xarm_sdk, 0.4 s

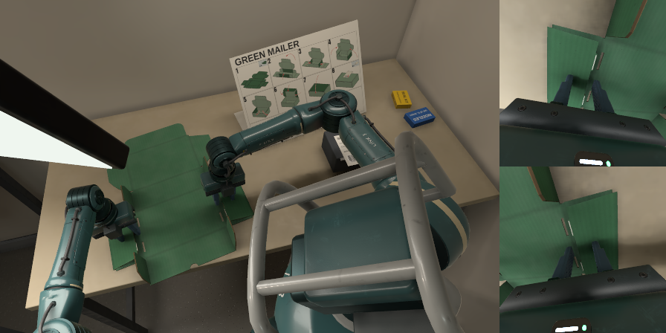R 464 -35 28, 3 9 -100, -31 -95 -10, 36. L 555 230 27, -3 -10 -99, -34 -94 10, 36. Base. Camera 20 175 857, 47 -33 -82, -65 -76 -7
right.set_servo_cartesian([464.1, -35.2, 27.6, -174.4, -0.2, -18.0])
right.set_gripper_position(276)
left.set_servo_cartesian([555.1, 229.7, 26.6, 174.1, 0.0, -19.7])
left.set_gripper_position(282)
base.move(0.0, 0.0, 0.0)

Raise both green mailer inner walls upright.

right.set_servo_cartesian([452.9, -70.7, 60.9, -183.7, -0.4, -18.1])
right.set_gripper_position(107)
left.set_servo_cartesian([568.6, 265.8, 60.3, 183.1, -0.2, -19.7])
left.set_gripper_position(112)
base.move(-0.1, -0.1, 0.0)
